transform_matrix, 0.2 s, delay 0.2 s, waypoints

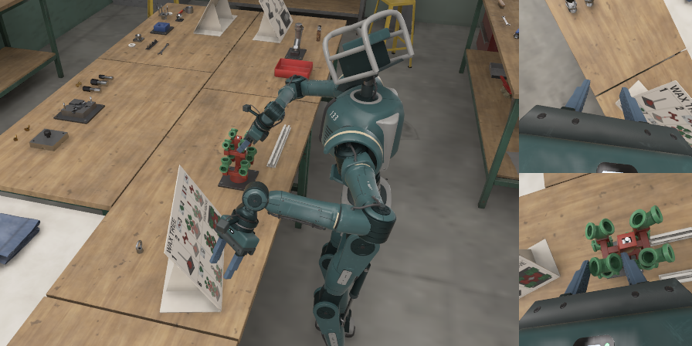R 463 -98 207, 58 -3 -81, -5 -100 0, 55. L 342 644 335, 34 37 -86, 75 -66 1, 54. Base. Camera 79 1483 1283, 16 -79 -60, -98 -20 1
right matrix: 0.811 -0.054 0.582 0.463 -0.042 -0.999 -0.034 -0.098 0.583 0.003 -0.812 0.207; gripper: 0.055
left matrix: 0.570 0.749 0.337 0.342 0.649 -0.662 0.375 0.644 0.504 0.005 -0.864 0.335; gripper: 0.054
base: 0.000 0.000 0.000

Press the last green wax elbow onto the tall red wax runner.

right matrix: 0.806 -0.051 0.589 0.463 -0.043 -0.999 -0.027 -0.098 0.590 -0.004 -0.808 0.200; gripper: 0.046
left matrix: 0.570 0.749 0.337 0.342 0.649 -0.662 0.375 0.644 0.504 0.005 -0.864 0.336
